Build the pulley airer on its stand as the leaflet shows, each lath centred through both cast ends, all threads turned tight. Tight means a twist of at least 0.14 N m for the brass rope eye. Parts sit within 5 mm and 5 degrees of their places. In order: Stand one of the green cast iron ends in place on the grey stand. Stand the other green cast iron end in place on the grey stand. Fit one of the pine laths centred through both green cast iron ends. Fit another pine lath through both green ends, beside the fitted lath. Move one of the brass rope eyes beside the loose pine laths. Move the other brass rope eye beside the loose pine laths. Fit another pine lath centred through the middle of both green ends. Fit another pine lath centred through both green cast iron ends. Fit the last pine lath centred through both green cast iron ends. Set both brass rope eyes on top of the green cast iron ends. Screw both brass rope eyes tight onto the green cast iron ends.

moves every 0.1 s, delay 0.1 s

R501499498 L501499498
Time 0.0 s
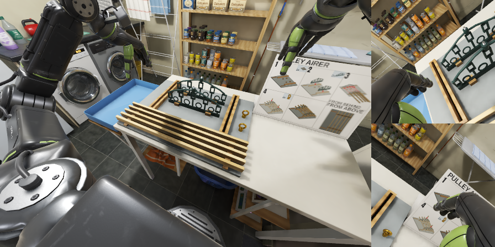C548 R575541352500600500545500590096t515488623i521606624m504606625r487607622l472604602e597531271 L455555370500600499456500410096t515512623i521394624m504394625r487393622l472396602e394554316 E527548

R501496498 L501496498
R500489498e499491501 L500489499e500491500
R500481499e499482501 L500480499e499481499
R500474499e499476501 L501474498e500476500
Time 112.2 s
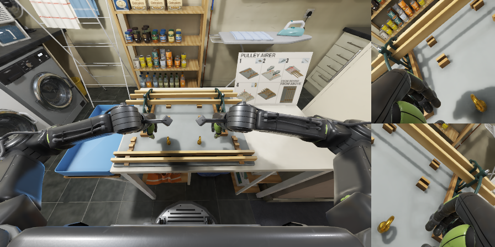C551 R531611330500600497498503600019t515530625i521564625m504564625r487564622l473566609e607568291 L463612330500600496502496400018t515470624i521437625m504437625r487436622l472434610e390577288 E500550

B463500501
B476500500
hold
hold
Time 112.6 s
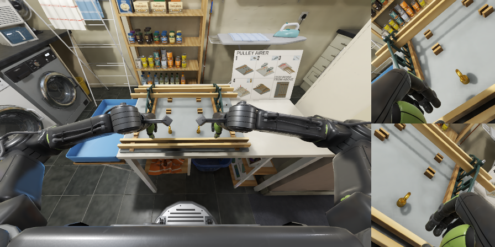C550 R531610333500600498498502600019t515530625i521564625m504564625r487564622l473566609e607569297 L463611333500600498502498400018t515470624i521437625m504437625r487436622l472434610e390577295 E500550

hold
hold
hold
hold
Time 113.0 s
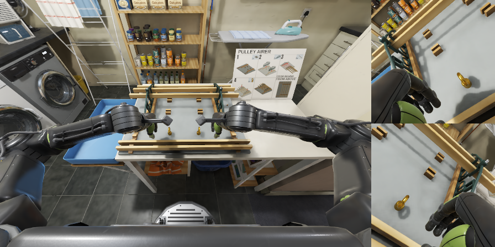C550 R531611331500600497498503600019t515530625i521564625m504564625r487564622l473566609e607569293 L463612331500600496502496400018t515470624i521437625m504437625r487436622l472434610e390577290 E500550

hold
hold
hold
hold
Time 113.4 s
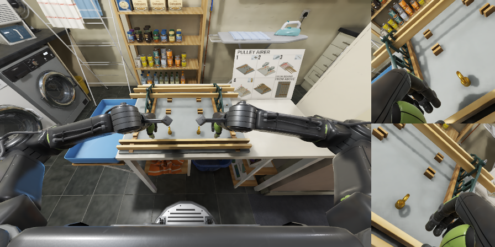C550 R531610332500600497498503600019t515530625i521564625m504564625r487564622l473566609e607569294 L463612331500600497502497400018t515470624i521437625m504437625r487436622l472434610e390577291 E500550

R500505499 L500505498
R500513499 L500513499
R500523499 L499522500
R500527500 L499527501500501500500
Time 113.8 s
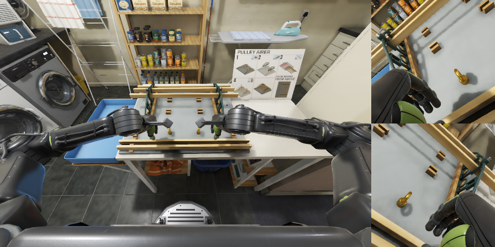C550 R531616332500600497498503600019t515530625i521564625m504564625r487564622l473566609e607572293 L463617332500600497502497400018t515470624i521437625m504437625r487436622l472434610e390580290 E500550

R500525500 L500525500
R500519500 L500519499
R501514499 L500513498
R500508499 L500508499
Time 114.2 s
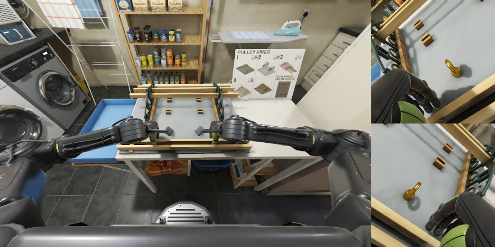C550 R531625332500600497498503600019t515530625i521564625m504564625r487564622l473566609e607576292 L463626331499600496501496400018t515470624i521437625m504437625r487436622l472434610e390583287 E500550

R500503499 L500503499
R500500499
hold
Rt500506500i500495500m500495500r500495500l500496500 Lt500495500i500505500m500505500r500506500l500506500
